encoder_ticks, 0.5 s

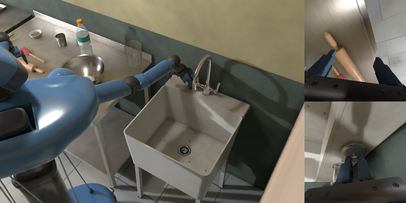R joints 69 62 29 -20 -66 42, 276 -941 323, -15 -50 -85, 96 -29 0, 18. L joints -17 66 51 0 -106 19, 739 9 464, 19 -6 -98, -3 100 -6, 94. Torso joints 534. Camera -936 -238 1658, 64 -23 -73, -38 -92 -4
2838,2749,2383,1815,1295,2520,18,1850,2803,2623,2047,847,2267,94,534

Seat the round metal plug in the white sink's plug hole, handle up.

2824,2677,2569,1822,1183,2492,0,1850,2803,2623,2047,847,2267,94,534
